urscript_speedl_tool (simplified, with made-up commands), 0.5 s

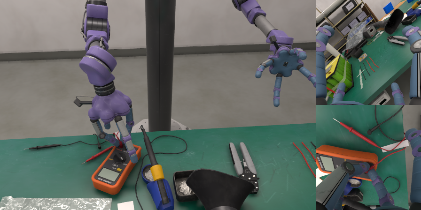R -126 661 645, 16 97 -16, 86 -5 50, 0, tips 0 -9 179, 115 0 177, -1 11 179, -115 0 177. L 477 566 853, -22 7 -97, -97 -13 21, 195, tips 0 110 179, 110 0 179, 0 -110 179, -110 0 179. Camera 723, 0 62 78, 100 0 0

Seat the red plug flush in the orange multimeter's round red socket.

right: speedl(in_tool([0.002, -0.005, -0.006, 0.00, 0.00, 0.00]), a=5)
right: rq_move(255)
right: set_thumb([0.000, 0.000, 0.000])
right: set_index([0.000, 0.000, 0.000])
right: set_middle([0.000, 0.000, 0.000])
right: set_ring([0.000, 0.000, 0.000])
left: speedl(in_tool([0.000, 0.000, 0.000, 0.00, 0.00, 0.00]), a=5)
left: rq_move(0)
left: set_thumb([0.000, 0.000, 0.000])
left: set_index([0.000, 0.000, 0.000])
left: set_middle([0.000, 0.000, 0.000])
left: set_ring([0.000, 0.000, 0.000])
